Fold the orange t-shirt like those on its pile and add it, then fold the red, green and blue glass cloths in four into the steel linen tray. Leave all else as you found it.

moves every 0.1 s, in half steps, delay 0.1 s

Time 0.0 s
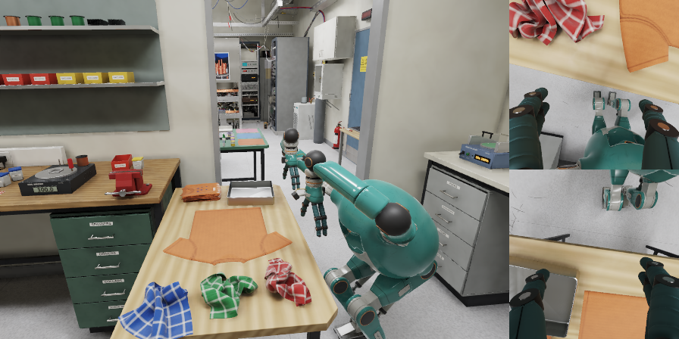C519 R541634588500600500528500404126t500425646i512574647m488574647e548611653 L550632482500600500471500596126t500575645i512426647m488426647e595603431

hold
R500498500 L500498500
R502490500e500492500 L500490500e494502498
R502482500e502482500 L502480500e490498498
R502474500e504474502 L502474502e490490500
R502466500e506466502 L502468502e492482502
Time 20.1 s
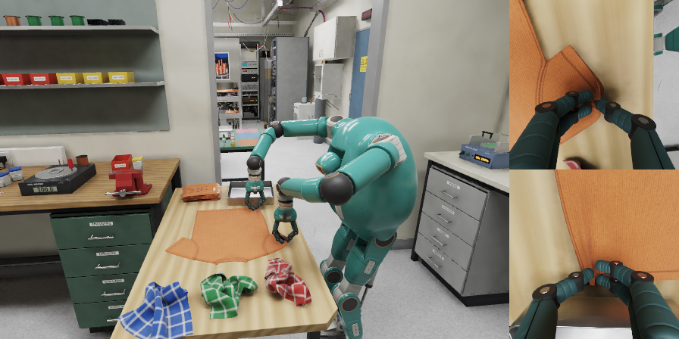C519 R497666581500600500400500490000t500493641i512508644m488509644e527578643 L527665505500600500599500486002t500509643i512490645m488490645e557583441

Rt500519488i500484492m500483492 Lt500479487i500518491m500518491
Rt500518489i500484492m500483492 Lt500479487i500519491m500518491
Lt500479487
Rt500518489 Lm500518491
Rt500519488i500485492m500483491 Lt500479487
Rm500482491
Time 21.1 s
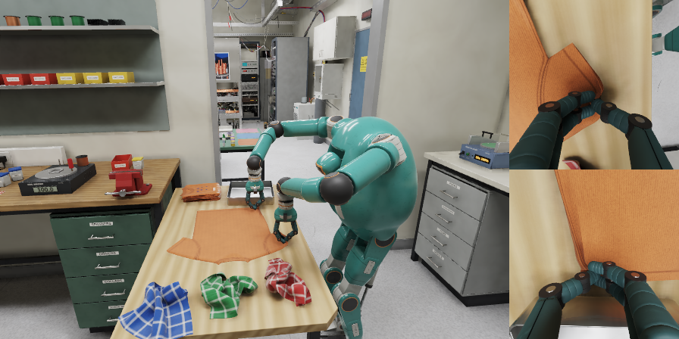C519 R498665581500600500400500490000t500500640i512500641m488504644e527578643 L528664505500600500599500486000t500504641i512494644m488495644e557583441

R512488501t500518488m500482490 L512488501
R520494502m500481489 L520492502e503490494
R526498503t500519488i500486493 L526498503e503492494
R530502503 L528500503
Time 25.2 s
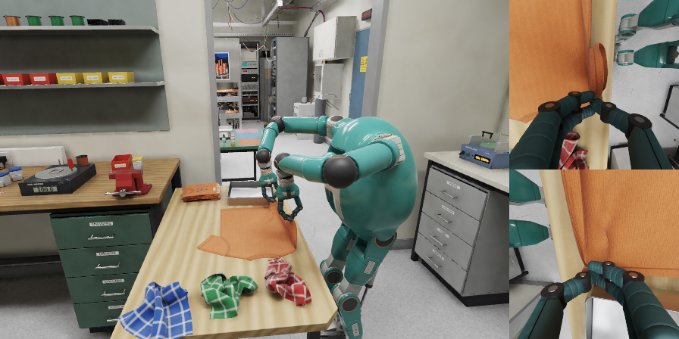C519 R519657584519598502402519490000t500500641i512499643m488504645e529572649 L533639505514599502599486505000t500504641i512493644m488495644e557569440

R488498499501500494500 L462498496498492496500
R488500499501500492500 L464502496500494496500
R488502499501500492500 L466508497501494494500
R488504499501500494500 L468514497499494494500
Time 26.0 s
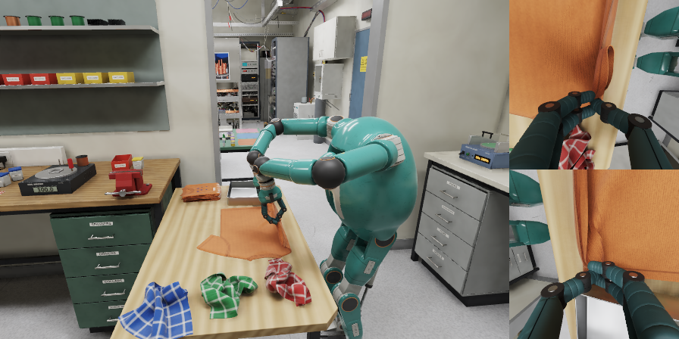C519 R514657583530595503405530491000t500500641i512499643m488504645e527575645 L517642504522598502596478516000t500504641i512493644m488495644e551573446

R488506499501500494500 L468522497498494496500t500479487
R486506499501500492500 L470526497498492496500
R488508499501500492500 L470528497498494496500
R488508499501500494500 L468528497498494496500m500518490
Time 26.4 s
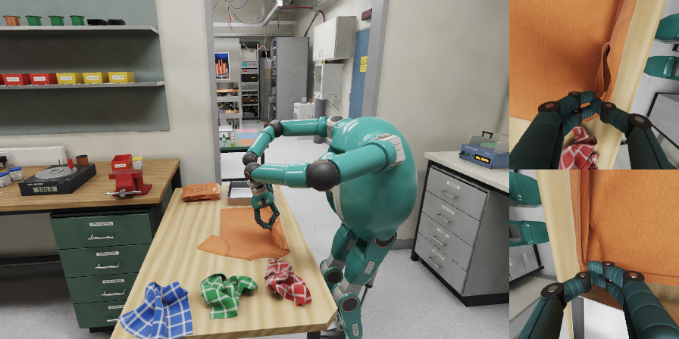C519 R512658583535594503407535491000t500500641i512499643m488504645e526577641 L511647503525597502595475521000t500504641i512493644m488495644e548576451

R488508499501500494500 L468526497498494496500
R488508499501500492500 L468526497499492494500
R488508499501500492500 L468526497499492494500
R490508497501500492500 L468526499498494496500
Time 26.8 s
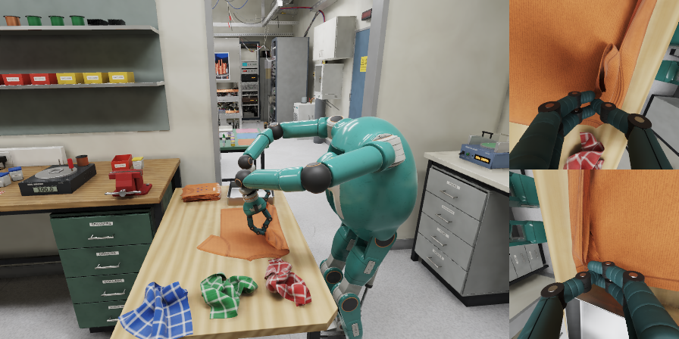C519 R509660583540592504409540491000t500500641i512499643m488504645e525580638 L504653502529596503592471526000t500504641i512493644m488496644e544581457

R490508499501500494500 L468524499498494496500
R490508499501500494500 L468524497498494496500
R490506499501500494500 L468524497498494496500
R494504499 L480516498498496498500i500520490
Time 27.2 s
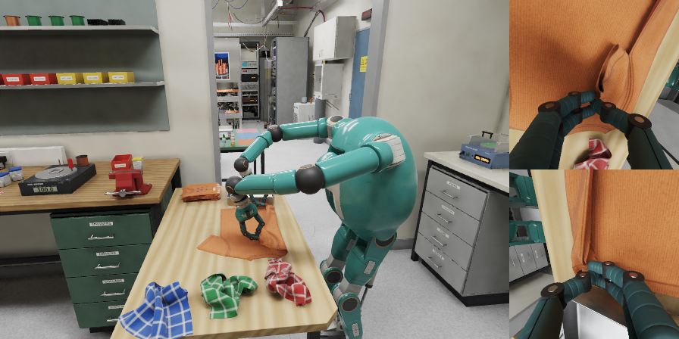C519 R508661583544590504411545491000t500501641i512499643m488504645e525582634 L498657502532595504590468530000t500504641i512493644m488496644e541585466

R498502500
R500500500500500500500
Ri500484491
hold
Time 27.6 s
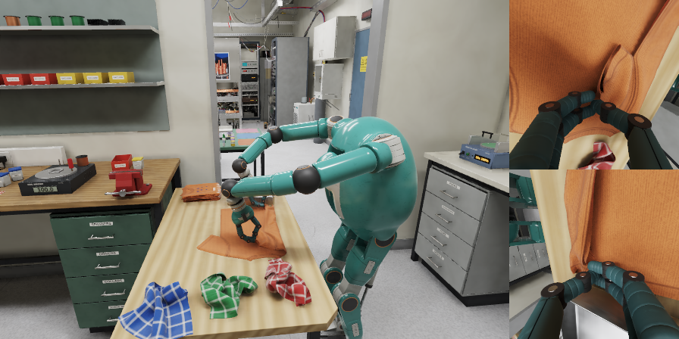C519 R506662582546588504412547491000t500501641i512499643m488504645e524583633 L494660501534594504589467532000t500504641i512493644m488496644e540586469

hold
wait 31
R492500499 L494500499
R482500498 L490502499
R478502496 L490502499
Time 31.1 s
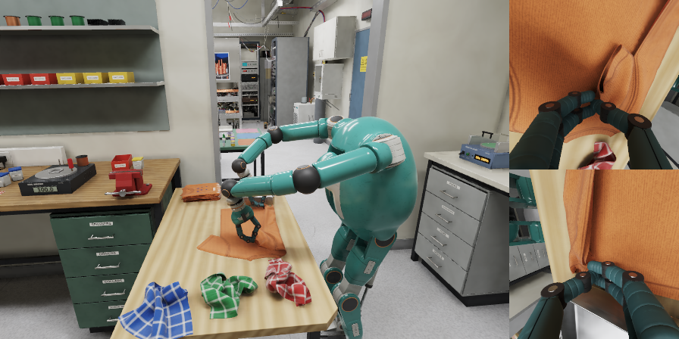C519 R505662582547588505412547491000t500501641i512499643m488504645e524583632 L494660501534594504589467532000t500504641i512493645m488496644e540586470

R480502496 L490502499
R480500496 L488502499
R482500496 L490502499
R488500497 L494502499
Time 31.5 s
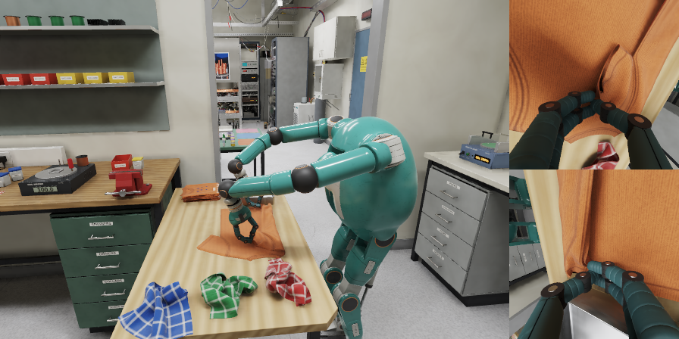C519 R501662581547588504412547491000t500501641i512499643m488504645e524584628 L491660501534594504589467532000t500504641i512493645m488496644e539587473

hold
hold
hold
R498500502 L498498500
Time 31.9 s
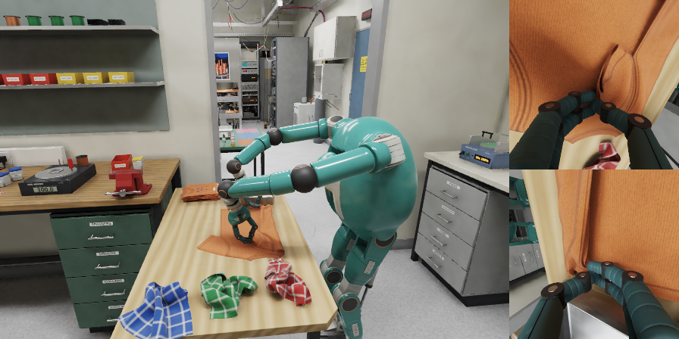C519 R500662581547588505412547491000t500501641i512498643m488504645e524585627 L491661501534594504589467532000t500504641i512493645m488496644e539587474

R494500501t500516490i500489494m500483491 L496498500t500483490i500516492m500514493
R492498499t500502498i500501499m500495496 L494498499500500502500t500495498i500506497m500504498
R494498497t500490503i500510503m500504500 L494498499t500509503i500495501m500492502
R494498499t500482505i500517504m500513502 L494498497500500502500t500514504i500490502m500488503
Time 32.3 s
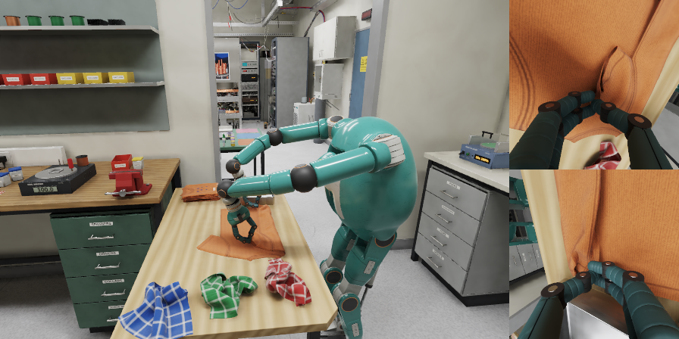C519 R499662581547588505412547491000t500500641i512501643m488502644e523585626 L490660501533594503589468532000t500504642i512493645m488495644e538587474

R494500499t500487505i500511504m500510503 L496498498t500514504m500489502
R492498499t500485503i500514502m500512501 L494498499500500502500t500511502i500491501m500490501
R494498499t500495500i500505500m500504500 L494498499t500504500i500495500m500495500
R494498499t500492500i500509500m500508500 L494498499500500502500t500505500i500494500m500494500
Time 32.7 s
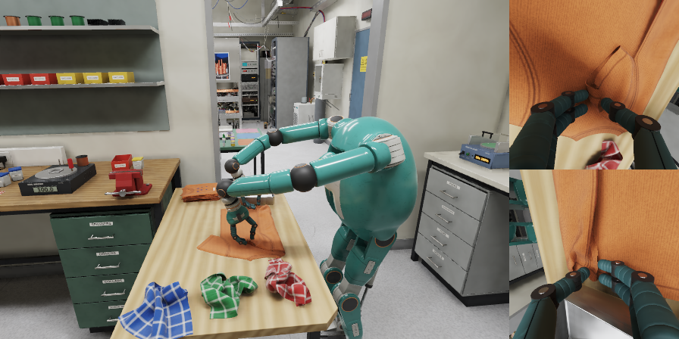C519 R497662581547588505412547491015t500483645i512515646m488515646e523585625 L489660501532595503589469532020t500519646i512483646m488482647e538586475

R492498499t500496500i500504500m500504500 L494496497500500504500
R486482497499500510500t500494500i500506500m500506500 L492484499499500510500t500504500i500496500m500496500
R480464496498500522500i500504500e497458528 L488470499498500518500t500504500i500496500m500496500
R478456498497500528500t500496500i500505500m500504500e500448536 L488460497498500522500
